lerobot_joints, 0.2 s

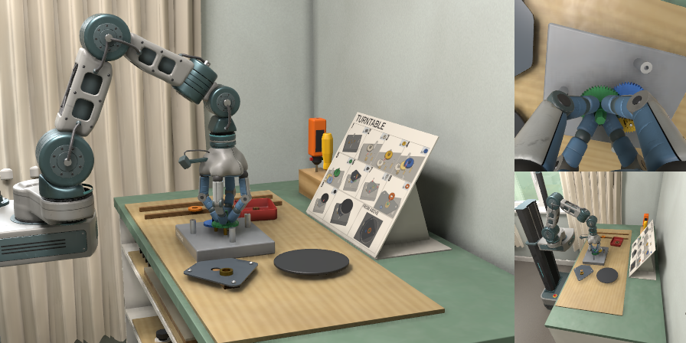R joints 76 -77 14 114 0 52 -57, 446 -159 89, 0 0 -100, 54 84 0, 11, tips 0 -15 158, 15 0 158, 0 15 158, -15 0 158. Torso joints 582. Base. Camera -41 -1891 578, 30 93 -21, 95 -32 -2
{"j1.pos": 76.4, "j2.pos": -76.9, "j3.pos": 14.3, "j4.pos": 113.8, "j5.pos": 0.1, "j6.pos": 51.9, "j7.pos": -57.2, "grip.pos": 7, "thumb_x.pos": 0.0, "thumb_y.pos": -14.9, "thumb_z.pos": 158.4, "index_x.pos": 15.5, "index_y.pos": 0.0, "index_z.pos": 158.4, "middle_x.pos": 0.0, "middle_y.pos": 15.5, "middle_z.pos": 158.5, "ring_x.pos": -15.4, "ring_y.pos": 0.0, "ring_z.pos": 157.6, "t1.pos": 581.8, "forward.pos": 0.0, "left.pos": 0.0, "turn_left.pos": 0.0}

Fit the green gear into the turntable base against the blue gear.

{"j1.pos": 76.4, "j2.pos": -76.9, "j3.pos": 14.4, "j4.pos": 113.8, "j5.pos": 0.1, "j6.pos": 51.9, "j7.pos": -57.2, "grip.pos": 12, "thumb_x.pos": 0.0, "thumb_y.pos": -20.0, "thumb_z.pos": 157.8, "index_x.pos": 20.0, "index_y.pos": 0.0, "index_z.pos": 157.8, "middle_x.pos": 0.0, "middle_y.pos": 20.5, "middle_z.pos": 157.9, "ring_x.pos": -20.4, "ring_y.pos": 0.0, "ring_z.pos": 157.0, "t1.pos": 581.7, "forward.pos": 0.2, "left.pos": 0.0, "turn_left.pos": 0.0}
